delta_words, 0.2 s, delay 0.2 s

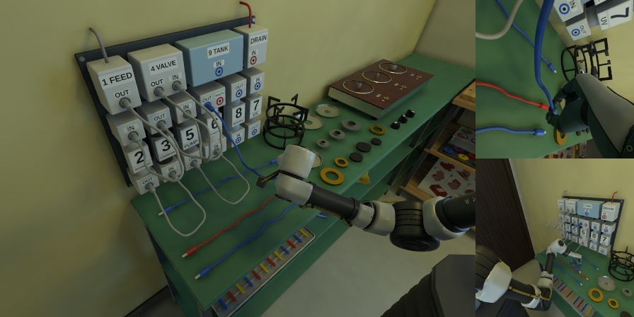R 187 606 583, 43 90 13, -30 1 95, 2, tips 15 35 124, 16 61 125, 7 44 64, -10 41 57, -21 41 52. Base. Camera 1481, 1 67 74, 100 -1 0

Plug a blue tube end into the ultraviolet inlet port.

R left 14 up 55 away 43 ccw 29 tipright 7 close 2t501512496i502488496m500501499r500500500l500501499 B500500500
